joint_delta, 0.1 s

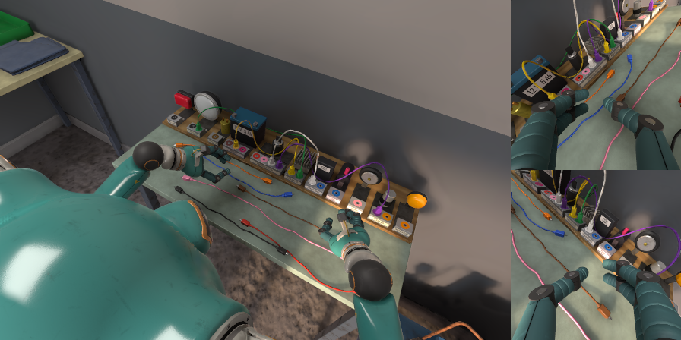R joints 2 49 -3 131 -137 51 -109, 444 -257 99, 75 37 -54, 62 -68 39, 20, tips 0 -19 146, 12 18 147, -12 18 147. L joints 13 18 -14 133 -156 72 -116, 442 102 100, 69 -46 -55, -70 -63 -35, 20, tips 0 19 145, 12 -18 147, -12 -18 146. Torso joints 476. Base. Camera 12 -221 729, 57 29 -77, 50 -86 5

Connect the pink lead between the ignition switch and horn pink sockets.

R518584513496564560482501t500500500i500500500m500500500 L546533518511537621510501t500500500i500499500m500500500 B500500500
